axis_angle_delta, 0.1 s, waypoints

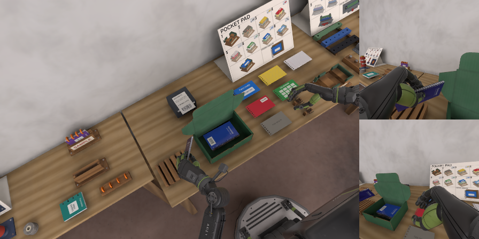R 446 -222 202, 18 74 -65, 97 0 26, 25, tips 15 27 125, 21 67 125, 4 67 125, -12 68 122, -28 69 109. L 501 259 165, 72 -27 -64, -62 -67 -41, 2, tips 16 -37 124, 21 -54 126, 4 -54 125, -13 -53 121, -27 -52 109. Base. Camera 187 324 1070, 46 -12 -88, -49 -86 -15

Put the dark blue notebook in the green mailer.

right position: 0.1 -0.1 0.1; rotation: -0.78 -0.62 -0.14 0.9; thumb: 0.0 0.0 0.0; index: 0.0 0.0 0.1; middle: 0.0 0.0 0.1; ring: 0.0 0.0 0.0; little: 0.0 0.0 0.0
left position: -0.7 -5.1 0.9; rotation: 0.37 -0.39 -0.85 19.7; gripper: 0.0; thumb: 0.0 -1.2 -0.4; index: -0.1 1.0 -0.4; middle: 0.0 0.3 -0.2; ring: 0.0 0.1 0.0; little: 0.0 0.0 0.0
base: 0.0 -0.1 0.0
